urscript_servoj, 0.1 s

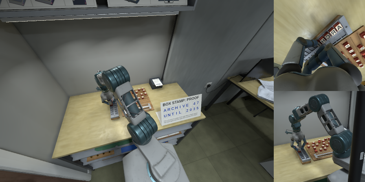R joints -24 -2 35 96 5 51 111, 591 235 68, 0 -6 -100, 3 -100 6, 21, tips 0 -20 157, -23 0 97, 0 20 157, 15 0 129. Torso joints 578. Base. Camera 18 143 753, 68 -17 -71, -24 -97 0
servoj([-0.4259, -0.0381, 0.6027, 1.6677, 0.0892, 0.8930, 1.9346])
rq_move(222)
set_thumb([0.000, -0.020, 0.157])
set_index([-0.023, 0.000, 0.097])
set_middle([0.000, 0.020, 0.157])
set_ring([0.015, 0.000, 0.129])
set_torso([0.578])
set_base([0.000, 0.000, 0.0000])

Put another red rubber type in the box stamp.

servoj([-0.3925, -0.0496, 0.5969, 1.6656, 0.0853, 0.9011, 1.8185])
set_index([-0.023, 0.000, 0.098])
set_ring([0.018, 0.000, 0.125])
set_base([0.000, 0.000, 0.0001])
